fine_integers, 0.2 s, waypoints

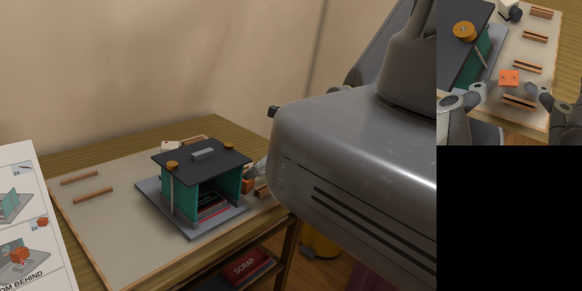R 448 -165 96, 60 19 -77, 32 -95 1, 59, tips 0 -42 176, 30 125 157, 0 40 178, -30 124 158. Base. Camera -20 363 504, 69 -57 -45, -61 -79 7
44799,-16469,9623,-28332,-4649,-10154,5890,0,-4244,17580,3034,12457,15674,0,3976,17789,-3035,12398,15770,0,0,0

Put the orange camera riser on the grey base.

45955,-16090,7853,-28327,-4655,-10149,5820,0,-4183,17599,3034,12465,15668,0,3946,17824,-3034,12531,15720,2,0,2
